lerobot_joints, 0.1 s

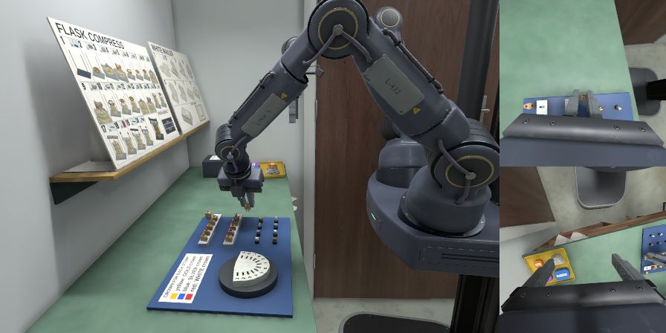R joints -9 10 5 97 -21 79 19, 410 -204 258, 0 0 -100, 0 100 0, 110. L joints -6 44 -7 90 20 48 75, 518 88 56, -1 -50 -87, -100 3 0, 14. Torso joints 474. Camera 325 804 368, 24 -93 -27, -97 -23 -5
{"right_j1.pos": -9.2, "right_j2.pos": 10.2, "right_j3.pos": 5.3, "right_j4.pos": 96.6, "right_j5.pos": -20.7, "right_j6.pos": 79.2, "right_j7.pos": 19.5, "right_grip.pos": 100, "left_j1.pos": -5.9, "left_j2.pos": 44.5, "left_j3.pos": -6.9, "left_j4.pos": 90.3, "left_j5.pos": 20.3, "left_j6.pos": 47.7, "left_j7.pos": 75.4, "left_grip.pos": 13, "t1.pos": 474.4}

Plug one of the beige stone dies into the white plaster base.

{"right_j1.pos": -9.2, "right_j2.pos": 10.3, "right_j3.pos": 5.3, "right_j4.pos": 96.6, "right_j5.pos": -20.7, "right_j6.pos": 79.2, "right_j7.pos": 19.5, "right_grip.pos": 100, "left_j1.pos": -6.4, "left_j2.pos": 42.0, "left_j3.pos": -7.2, "left_j4.pos": 89.0, "left_j5.pos": 18.8, "left_j6.pos": 52.5, "left_j7.pos": 75.2, "left_grip.pos": 0, "t1.pos": 474.4}
